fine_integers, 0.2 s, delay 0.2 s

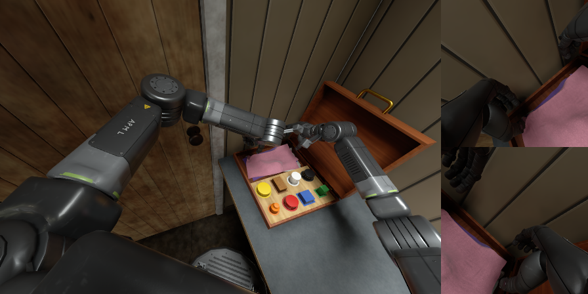R 640 -130 915, 20 4 -98, 71 68 18, 66, tips 15 7 125, 21 88 126, 4 87 126, -12 87 122, -27 89 109. L 541 16 930, 5 -3 -100, -89 -46 -3, 28, tips 15 -25 124, 21 -69 126, 4 -68 125, -12 -69 122, -28 -71 109. Base. Head 18 48. Camera 74 23 1434, 63 21 -75, 31 -95 0
64039,-13021,91454,11806,27260,1797,6594,1477,659,12485,2093,8760,12561,353,8746,12577,-1239,8703,12180,-2739,8908,10920,54105,1595,92981,26828,-16267,945,2843,1495,-2502,12427,2065,-6856,12560,386,-6835,12526,-1240,-6857,12169,-2782,-7086,10897,0,0,0,3158,8390

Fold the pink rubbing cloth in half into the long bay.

63889,-14329,89312,11514,25649,2468,6986,1487,534,12481,2090,8929,12562,357,8945,12574,-1274,8972,12169,-2784,9187,10802,54153,1623,92963,26881,-16303,996,2838,1499,-2453,12444,2058,-6929,12538,410,-6808,12521,-1263,-6802,12114,-2773,-7093,10894,-5,-1,1,3160,8388
